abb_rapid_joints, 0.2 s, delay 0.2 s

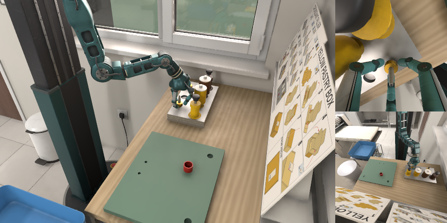R joints -38 2 98 -8 -61 -168, 389 227 66, 0 0 -100, -89 -46 0, 37, tips 0 -27 152, 24 14 152, -23 13 152. Torso joints 839. Base. Camera 793 -720 810, -35 71 -61, 90 44 -1
MoveAbsJ [-38.2,2.4,98.0,-7.8,-61.1,-168.1], vmax, fine, tool0;
g_MoveTo 37.5;
Set_thumb [0.0,-27.0,151.9];
Set_index [23.7,13.7,151.8];
Set_middle [-23.2,13.4,152.2];
Set_torso [838.7];
Set_base [0.0,0.0,0.0];

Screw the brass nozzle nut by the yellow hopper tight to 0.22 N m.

MoveAbsJ [-38.3,2.4,98.0,-7.9,-61.2,-167.8], vmax, fine, tool0;
g_MoveTo 28.5;
Set_thumb [0.0,-22.3,152.6];
Set_index [18.9,10.8,152.6];
Set_middle [-19.2,11.4,152.2];
